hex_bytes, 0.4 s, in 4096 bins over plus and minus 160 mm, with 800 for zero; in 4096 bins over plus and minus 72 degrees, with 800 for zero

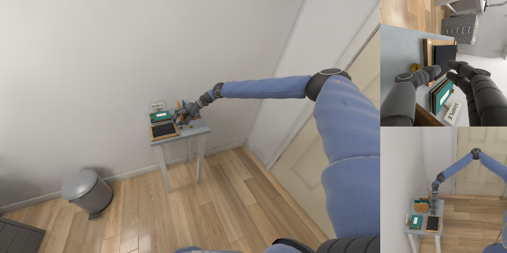R -93 525 661, -80 54 -27, -51 -84 -16, 13, tips 0 -18 175, 15 17 178, -15 17 178. Base. Camera 590, 0 65 76, 100 0 0

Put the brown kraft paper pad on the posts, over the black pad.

83883D707774725987E7980080080080080080080080C801800800800
